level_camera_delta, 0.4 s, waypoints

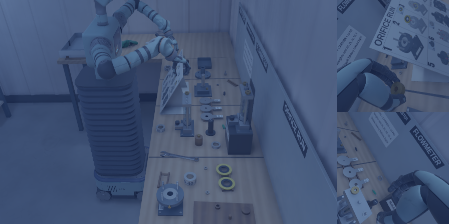R 33 765 1477, 0 100 0, 96 0 29, 40, tips 12 13 104, 20 65 105, 5 66 105. L -2 937 2151, 1 100 1, -70 0 72, 19, tips 13 -23 105, 20 -55 105, 6 -54 105. Base. Camera 1148, -2 56 83, 100 4 0

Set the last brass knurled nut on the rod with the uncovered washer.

R500500500500500500501t500499500i501500500m500500500 L530365425499445500486t501489497i499506499m500504498 B500500500
